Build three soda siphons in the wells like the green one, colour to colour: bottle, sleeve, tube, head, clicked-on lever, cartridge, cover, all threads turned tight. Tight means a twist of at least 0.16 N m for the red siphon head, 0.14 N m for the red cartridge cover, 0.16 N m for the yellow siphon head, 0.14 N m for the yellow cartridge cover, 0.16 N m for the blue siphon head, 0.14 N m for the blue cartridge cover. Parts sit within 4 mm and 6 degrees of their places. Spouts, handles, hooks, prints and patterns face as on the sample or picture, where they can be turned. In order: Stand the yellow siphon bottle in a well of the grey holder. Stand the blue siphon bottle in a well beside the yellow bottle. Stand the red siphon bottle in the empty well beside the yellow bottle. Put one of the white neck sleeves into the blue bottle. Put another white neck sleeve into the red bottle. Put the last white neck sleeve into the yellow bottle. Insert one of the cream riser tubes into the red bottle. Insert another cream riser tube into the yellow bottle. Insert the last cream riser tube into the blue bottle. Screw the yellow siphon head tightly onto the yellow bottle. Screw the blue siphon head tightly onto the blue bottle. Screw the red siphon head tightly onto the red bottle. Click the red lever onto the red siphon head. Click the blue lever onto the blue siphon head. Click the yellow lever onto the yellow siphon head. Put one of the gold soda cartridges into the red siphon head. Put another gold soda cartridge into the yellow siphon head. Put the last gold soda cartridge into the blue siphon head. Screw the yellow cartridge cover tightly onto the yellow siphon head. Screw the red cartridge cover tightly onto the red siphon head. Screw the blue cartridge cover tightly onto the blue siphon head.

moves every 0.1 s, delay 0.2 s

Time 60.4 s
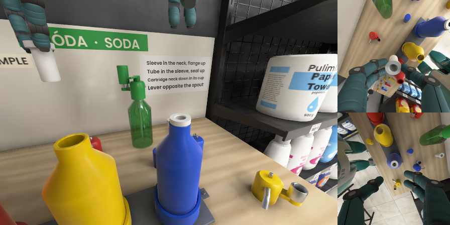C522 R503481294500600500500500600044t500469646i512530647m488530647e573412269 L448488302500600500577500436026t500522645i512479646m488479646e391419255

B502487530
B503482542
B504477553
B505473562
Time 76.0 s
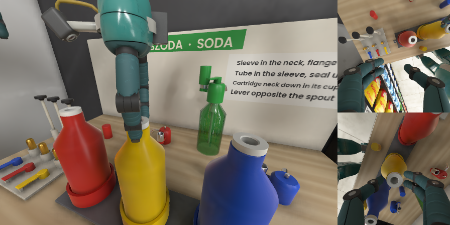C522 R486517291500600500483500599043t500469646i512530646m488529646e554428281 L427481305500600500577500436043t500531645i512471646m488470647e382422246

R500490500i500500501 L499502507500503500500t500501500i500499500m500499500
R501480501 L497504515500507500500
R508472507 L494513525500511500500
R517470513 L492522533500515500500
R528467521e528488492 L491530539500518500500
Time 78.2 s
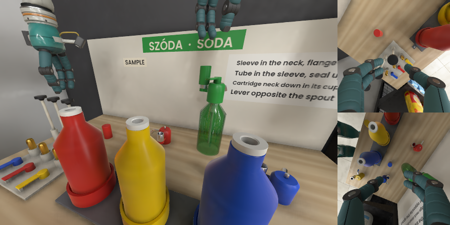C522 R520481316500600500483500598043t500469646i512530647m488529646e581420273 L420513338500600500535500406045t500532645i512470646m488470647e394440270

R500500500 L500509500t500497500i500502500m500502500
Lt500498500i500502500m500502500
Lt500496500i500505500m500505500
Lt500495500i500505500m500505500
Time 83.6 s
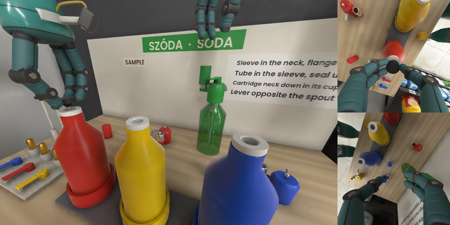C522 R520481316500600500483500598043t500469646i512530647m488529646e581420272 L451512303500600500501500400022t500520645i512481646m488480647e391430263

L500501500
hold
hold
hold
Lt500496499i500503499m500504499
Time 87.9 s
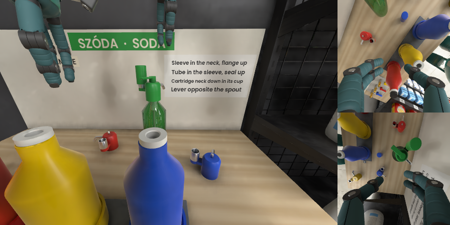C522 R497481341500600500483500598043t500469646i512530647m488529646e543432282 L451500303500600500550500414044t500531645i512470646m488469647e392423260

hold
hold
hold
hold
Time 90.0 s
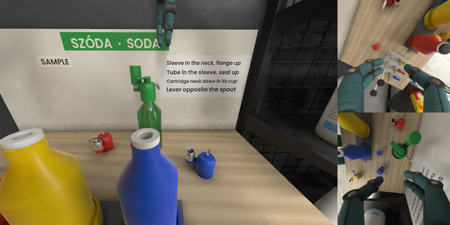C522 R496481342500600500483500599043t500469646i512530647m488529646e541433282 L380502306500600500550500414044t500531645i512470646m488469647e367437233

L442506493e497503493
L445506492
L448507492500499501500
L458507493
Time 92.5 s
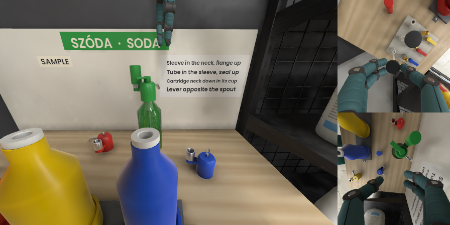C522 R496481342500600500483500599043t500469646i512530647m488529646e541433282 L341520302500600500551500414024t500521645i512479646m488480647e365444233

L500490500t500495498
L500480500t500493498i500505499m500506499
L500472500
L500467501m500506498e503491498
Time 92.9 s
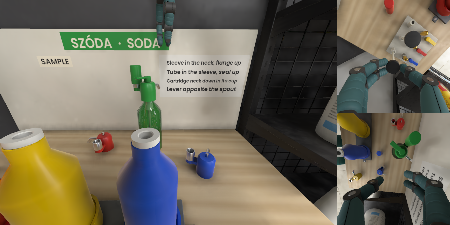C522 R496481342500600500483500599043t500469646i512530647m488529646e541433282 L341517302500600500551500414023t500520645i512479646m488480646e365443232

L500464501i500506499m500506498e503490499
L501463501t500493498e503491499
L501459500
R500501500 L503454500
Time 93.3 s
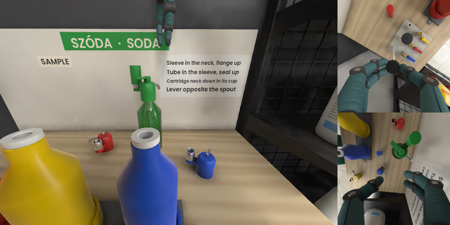C522 R496481342500600500483500599043t500469646i512530647m488529646e541433282 L341501302500600500551500414023t500520645i512480647m488481647e366439231

L506450501500501500500
L509451501
L516453500499501500500
L523458499499502500500
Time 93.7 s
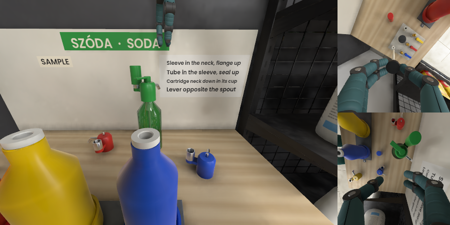C522 R496481342500600500483500599043t500469646i512530647m488529646e541433282 L343483302500600500550500414023t500520645i512480647m488481647e368435232

L532469499500503500500t500494498i500505498m500505498
L539481498500504500500i500504498e501492493
L545489497500504500500e500494491
L549492495500504500500t500493498i500505499e499496493
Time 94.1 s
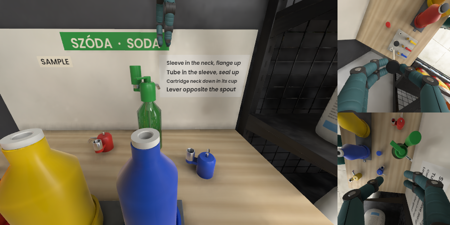C522 R496481342500600500483500599043t500469646i512530647m488529646e541433282 L356467301500600500547500411023t500520645i512480646m488481646e369431231

L550494494499505500500t500491497i500507498m500507498e500498496
L550492494500505499500e502494498
L551493493500505499500
L550492492500504499500t500491497
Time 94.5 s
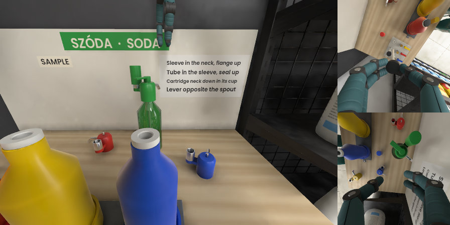C522 R496481342500600500483500598043t500469646i512530647m488529646e541433283 L378463299499600500540500409022t500520645i512480646m488481646e369429229

L549494491499504499500
L550493491500505499500
L549493490500505499500
L549494489500505499500e510487507
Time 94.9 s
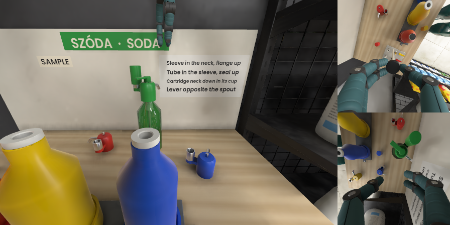C522 R496481342500600500483500599043t500469646i512530647m488529646e541433282 L399460295500600500534500406022t500520645i512480646m488481646e371426230

L549494487500505500500
L549494486500504500500
L549495486499504499500
L549497485499505499500
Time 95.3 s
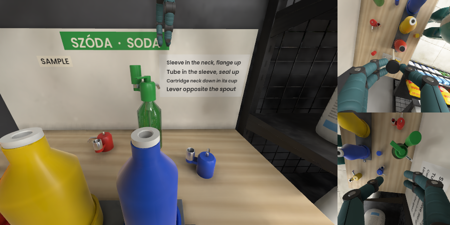C522 R496481342500600500483500598043t500469646i512530647m488529646e541433283 L418457290499600500528501404022t500520645i512480646m488481646e376420234

L548500484500505499500e516484509
L545502484500504499500e517483508
L536506486500503500500
L526509490500503500500
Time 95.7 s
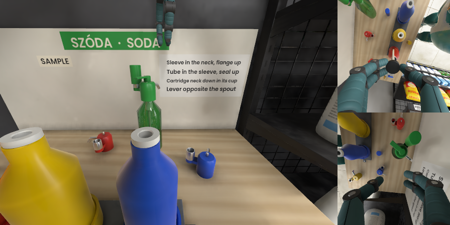C522 R496481342500600500483500599043t500469646i512530647m488529646e541433282 L439457284500600500522500402022t500520645i512480646m488481646e383414238

L514508495
L505504499
L501502500500500499500
hold
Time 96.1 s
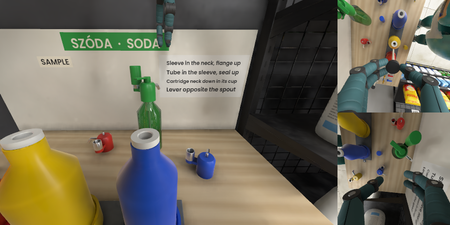C522 R496481342500600500483500599043t500469646i512530647m488529646e541433282 L448460280499600500518500402022t500520645i512480646m488481646e386412241

hold
hold
L506505500
L513511500
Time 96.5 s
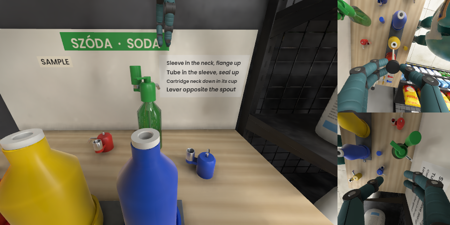C522 R496481342500600500483500599043t500469646i512530647m488529646e541433282 L448461280500600500518500402022t500520645i512480646m488481646e385412241

L514514501
L511515501
L506516500
L502517499e500502502
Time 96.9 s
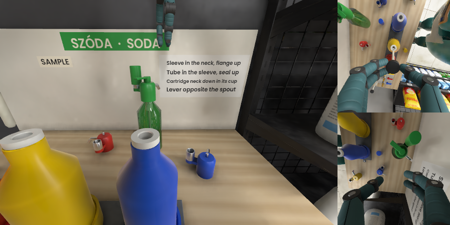C522 R496481342500600500483500599043t500469646i512530647m488529646e541433282 L454467280500600500518500402022t500520645i512480646m488481646e388412244

L500524500e499504503
L500532500e497507505
L500536500e496508506
L499539500e498510509
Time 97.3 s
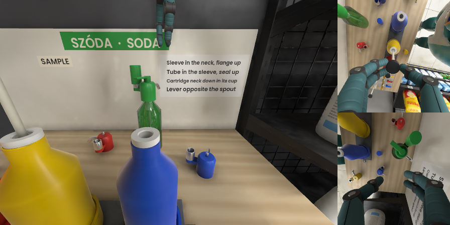C522 R496481342500600500483500598043t500469646i512530647m488529646e541433282 L454478280500600500518500402022t500520645i512480646m488481646e388414246

L499539499e498511510
L499540499e499511511
L500539500e502511513
L500538500e503510513
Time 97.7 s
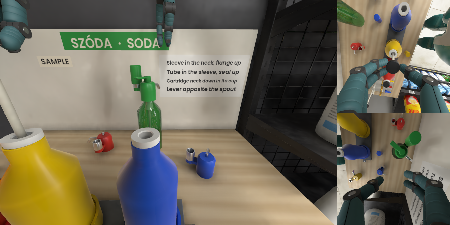C522 R496481342500600500483500599043t500469646i512530647m488529646e541433282 L454493280500600500519500402022t500520645i512480646m488481646e387418250

L500535500e503509513
L499531499
L499523500
L500514500
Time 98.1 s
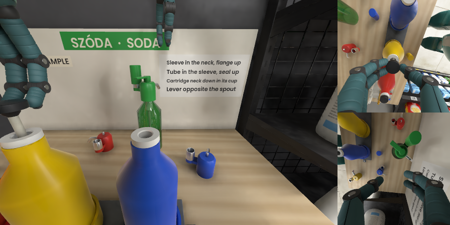C522 R496481342500600500483500598043t500469646i512530647m488529646e541433283 L454508280500600500519500402022t500520645i512480646m488481646e389422256

L500507500
L500504499
hold
hold
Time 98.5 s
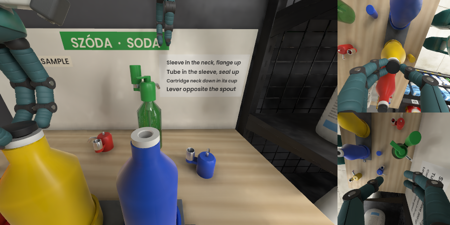C522 R496481342500600500483500599043t500469646i512530647m488529646e541433283 L454513280500600500519500402022t500520645i512480646m488481646e389424257

hold
Lt500495498i500504499m500503499
Lt500499500i500501500m500501500
Lt500502500i500498500m500498500
Lt500503500i500497500m500497500
Lt500504500i500496500m500496500
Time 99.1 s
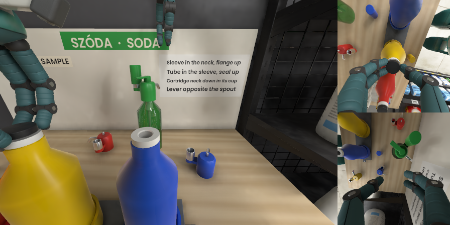C522 R496481342500600500483500599043t500469646i512530647m488529646e541433283 L454513280500600500518500402025t500521646i512479646m488480646e389424258

Lt500507500i500493500m500493500
hold
Li500496500
hold
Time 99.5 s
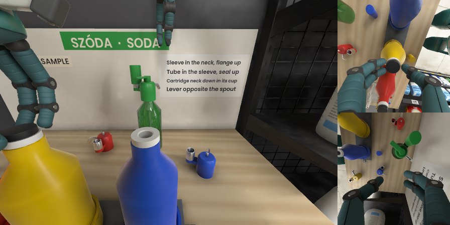C522 R496481342500600500483500599043t500469646i512530647m488529646e541433283 L454513280500600500519500402037t500528645i512473646m488474647e389424258

hold
hold
hold
L500490500
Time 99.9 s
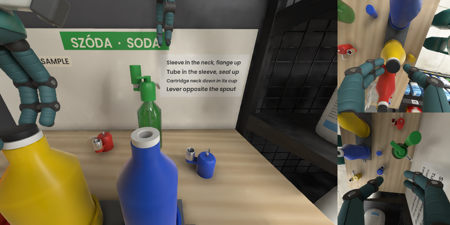C522 R496481342500600500483500599043t500469646i512530647m488529646e541433283 L454513280500600500519500402040t500529645i512472646m488472647e389424258

L499482501
L491482504500497500500
L481488508500493500500t500502500i500498500m500498500
L468492513500488500500e481504479
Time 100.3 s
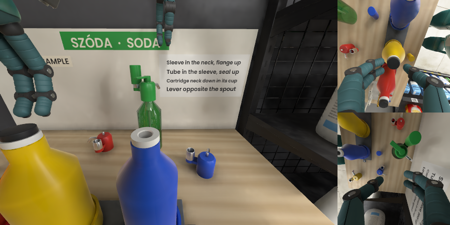C522 R496481342500600500483500599043t500469646i512530647m488529646e541433283 L452507281500600500520500402040t500529645i512472646m488472647e387423254

L456496518499483500500t500502500m500498500e477507475
L449497519500480500500
L445499518500479501500
L443499518500479501500
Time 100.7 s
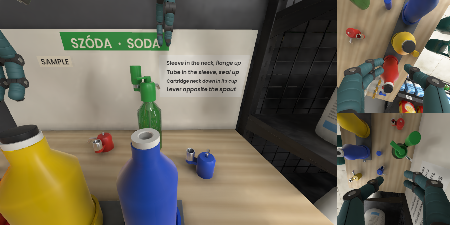C522 R496481342500600500483500599043t500469646i512530647m488529646e541433282 L432505288501600500546500411044t500531645i512470647m488470647e377427244

L443500517500479501500
L442500515500478501500
L442500513500479501500
L442501512500479501500e492507484
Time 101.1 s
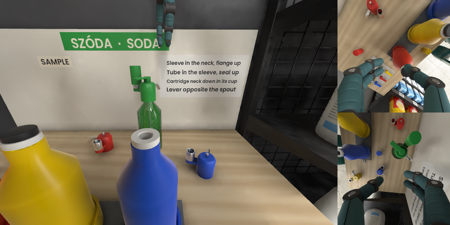C522 R496481342500600500483500599043t500469646i512530647m488529646e541433282 L410505295500600500569499427044t500531645i512470647m488470647e369433234

L442501511500479501500e494505487
L442501509501479501500e495505489
L442501507501479501500
L444502506500480501500
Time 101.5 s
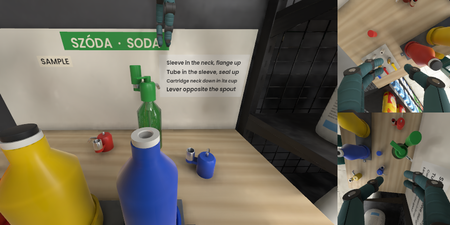C522 R496481342500600500483500598043t500469646i512530647m488529646e541433282 L385505299500600499588499452044t500531645i512470647m488470647e366436228

L446504504500481500500
L457505502500485501500
L470505501500489501500
L484504501500494501500
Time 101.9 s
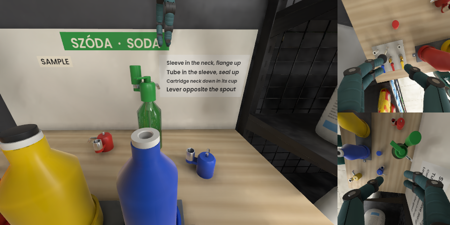C522 R496481342500600500483500599043t500469646i512530647m488529646e541433282 L363506301501600500598499478044t500531645i512470647m488470647e365438227

L494503501
hold
hold
L500500500
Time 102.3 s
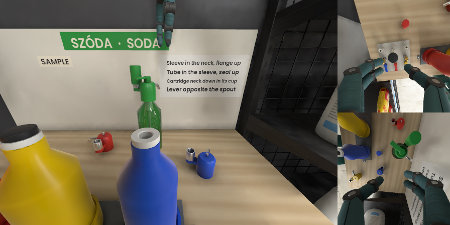C522 R496481342500600500483500599043t500469646i512530647m488529646e541433282 L358508301500600499599500483044t500531645i512470647m488470647e365438228

hold
L500502500
L500510501
L500520501500499500500
L500527502
L500527501t500496500i500504500m500504500
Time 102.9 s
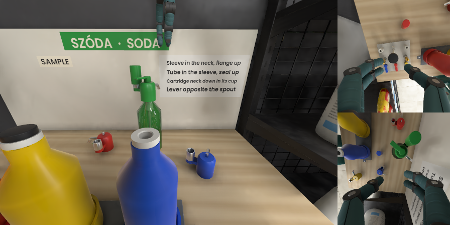C522 R496481342500600500483500599043t500469646i512530647m488529646e541433282 L358512302500600500599500484044t500531645i512470647m488470647e365439229

L500518501t500489500i500511500m500511500
L500508500t500497500i500502500m500503500
Lt500498500i500502500m500502500
Lt500499500i500501500m500501500
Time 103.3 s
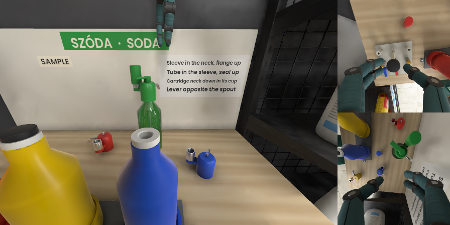C522 R496481342500600500483500598043t500469646i512530647m488529646e541433282 L358520302500600500599500484032t500525646i512476647m488476647e365440231

Lt500494499i500505499m500504499
Lt500497500i500503500m500503500
Lt500499500i500501500m500501500
L500500500t500496499i500503500m500503500
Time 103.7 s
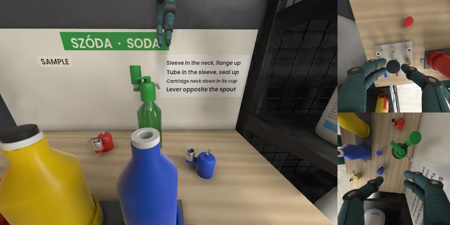C522 R496481342500600500483500599043t500469646i512530647m488529646e541433282 L358520302500600500599500484027t500522645i512478646m488478646e365440231

Lt500492497i500506498m500507498
Lt500490497i500507498m500508498
L500499500i500507498
L500490500
L500480500
L500471500
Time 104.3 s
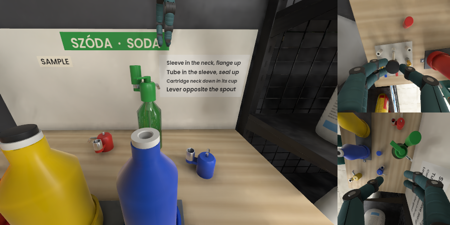C522 R496481342500600500483500599043t500469646i512530647m488529646e541433282 L358519302500600500599500484022t500520645i512480646m488480646e365440230

L500467500
L501466501
L503469501500501500500
L514477501500502500500
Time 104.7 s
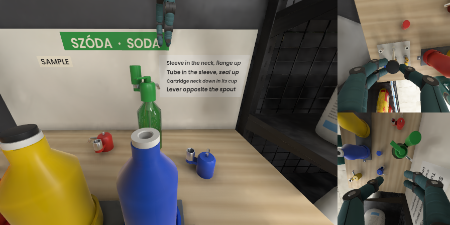C522 R496481342500600500483500599043t500469646i512530647m488529646e541433282 L359503302500600500599500484022t500520645i512480646m488480646e365438228

L527486501500504500500
L540491502500506500500
L547492503500507500500
L550494503500507500500
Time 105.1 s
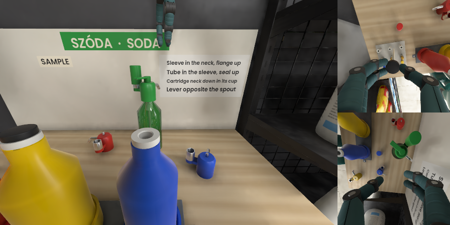C522 R496481342500600500483500599043t500469646i512530647m488529646e541433282 L369498303500600500598500478022t500520645i512480646m488480646e366437228

L552495503500507499500e508490512
L552496503500508499500
L551496503500508499500
L550497503500507500500
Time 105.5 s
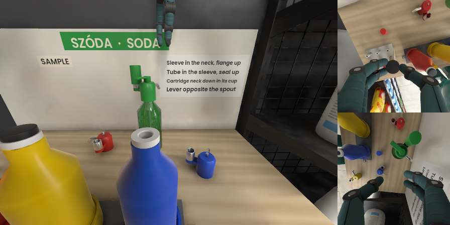C522 R496481342500600500483500598043t500469646i512530647m488529646e541433283 L391495304500600500595500468022t500520645i512480646m488480646e368433232

L551498503499507500500
L551498503499507499500
L549499503500507499500e518488522
L541502503500506499500e517489519
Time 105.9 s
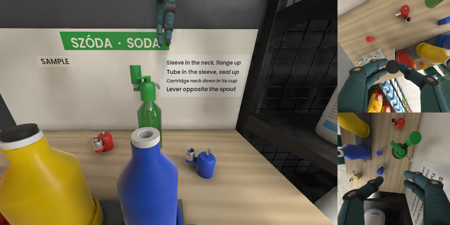C522 R496481342500600500483500598043t500469646i512530647m488529646e541433283 L413494305500600500591500458022t500520645i512480646m488480646e374429242

L531503502500505500500
L518505501500503500500
L507503501
hold
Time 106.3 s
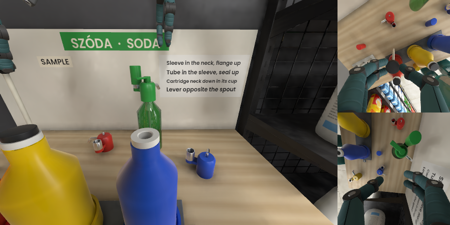C522 R496481342500600500483500599043t500469646i512530647m488529646e541433282 L427496306499600500587500451022t500520645i512480646m488480646e380426249

hold
hold
L500500500
hold
B499504497
